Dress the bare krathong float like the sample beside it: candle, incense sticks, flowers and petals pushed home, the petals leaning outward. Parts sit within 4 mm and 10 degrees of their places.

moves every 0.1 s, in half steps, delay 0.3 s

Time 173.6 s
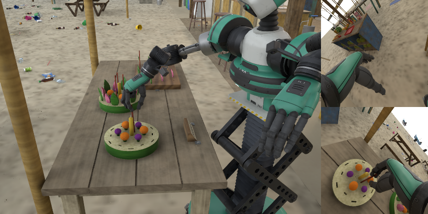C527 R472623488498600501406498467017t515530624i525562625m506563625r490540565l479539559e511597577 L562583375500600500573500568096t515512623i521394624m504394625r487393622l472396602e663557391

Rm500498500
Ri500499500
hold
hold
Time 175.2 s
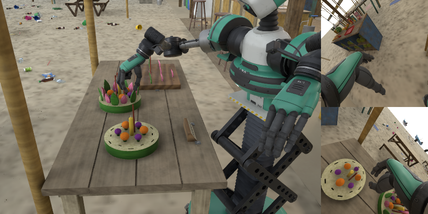C527 R467608500498600500406499466023t515528624i523566625m506566625r490540566l479539559e513588586 L562583375500600500573500568096t515512623i521394624m504394625r487393622l472396602e663557391

hold
hold
B500499499
B500494494
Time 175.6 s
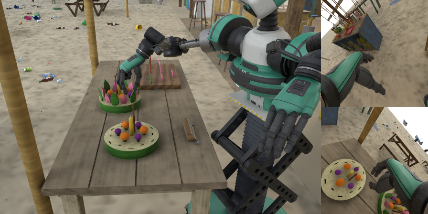C527 R467608500498600500406499466023t515528624i523566625m506566625r490540566l479539559e513588586 L562583375500600500573500568096t515512623i521394624m504394625r487393622l472396602e663557391

B499486485
B499476475
B498467466
B498459458
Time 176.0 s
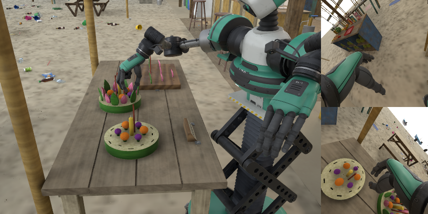C527 R467608502498600501406499467023t515528624i523566625m506566625r490540566l479539559e513588587 L561584376500600500574500568096t515512623i521394624m504394625r487393622l472396602e662557392

B497453450
B496448445
R502500502500498500500 B495444441
B495441438
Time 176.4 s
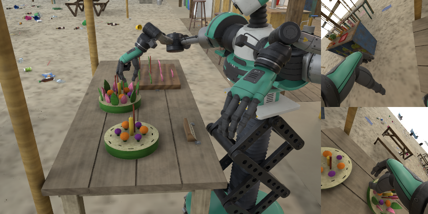C527 R462608531498600501403499477023t515528624i523566625m506566625r490540566l479539559e517588608 L542584396500600500581500559096t515512623i521394624m504394625r487393622l472396602e647557399

B495440437
B495441438
B495443440
B496447444
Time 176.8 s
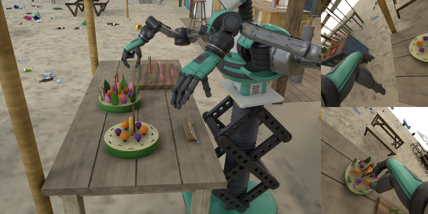C527 R463608579499600501400499494023t515528624i523566625m506566625r490540566l479539559e530588644 L517584432500600500590500544096t515512623i521394624m504394625r487393622l472396602e622557416

B496452449
B497458456
B498465463
B499474472
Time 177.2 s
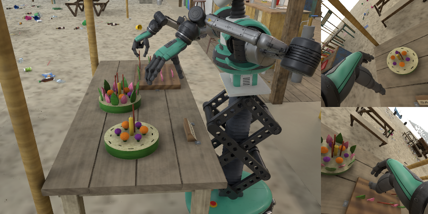C527 R472608626499600501401499511023t515528624i523566625m506566625r490540566l479539559e549588678 L500583471500600499596500528096t515512623i521394624m504394625r487393622l472396602e599557437

B499483482
B500492492
hold
hold
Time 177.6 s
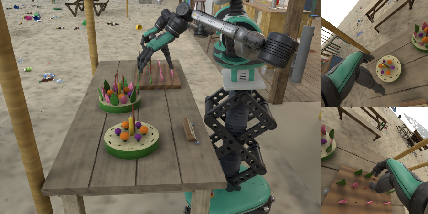C527 R481608652499600501402499521023t515528624i523566625m506566625r490540566l479539559e565588697 L493583495500600499598500518096t515512623i521394624m504394625r487393622l472396602e587557453

hold
hold
hold
R503496514t500499500m500501500
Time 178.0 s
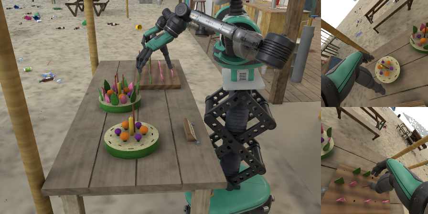C527 R481608652499600501402499522023t515528624i523566625m506566625r490540566l479539559e567588700 L493584496500600500598500517096t515512623i521394624m504394625r487393622l472396602e586557455

R505494526500498500500
R509504540498496500500
R510518550
R508532542
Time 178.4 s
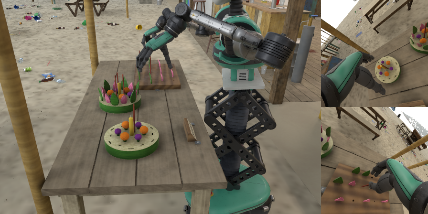C527 R482608655499600501402499522023t515528624i523566625m506566625r490540566l479539559e568588700 L493583496500600500598500517096t515512623i521394624m504394625r487393622l472396602e586557455

R503540524
R500540510
R500530502
R500516500
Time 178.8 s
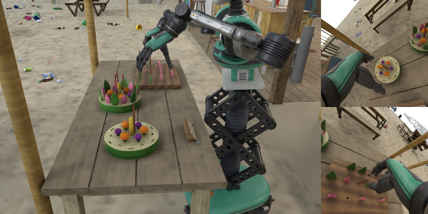C527 R484612663499600500402499520024t515527624i523566625m506567625r490540566l479539559e576586704 L493583496500600500598500517096t515512623i521394624m504394625r487393622l472396602e586557455

hold
hold
hold
hold
